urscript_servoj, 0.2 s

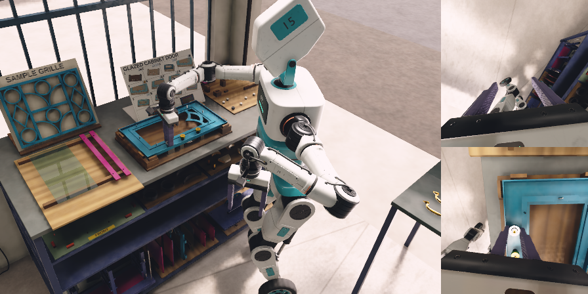R joints 84 20 -80 76 83 -96 30, 532 -94 76, 0 0 -100, 42 -91 0, 30. L joints 101 101 -78 131 103 -109 -79, 260 419 169, 0 0 -100, 94 -35 0, 95. Torso joints 368. Base. Camera 465 1294 1123, -10 -78 -61, -100 9 4
servoj([1.4681, 0.3478, -1.4008, 1.3281, 1.4477, -1.6789, 0.5299]) # right
rq_move(195) # right
servoj([1.7669, 1.7686, -1.3688, 2.2784, 1.8057, -1.8945, -1.3824]) # left
rq_move(66) # left
set_torso([0.368])
set_base([0.000, 0.000, 0.0000])

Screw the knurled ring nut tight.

servoj([1.4610, 0.3486, -1.3950, 1.3304, 1.4406, -1.6791, 0.9663]) # right
rq_move(203) # right
servoj([1.7644, 1.7712, -1.3728, 2.2806, 1.8017, -1.8890, -1.3842]) # left
set_torso([0.370])
set_base([0.000, 0.000, -0.0002])
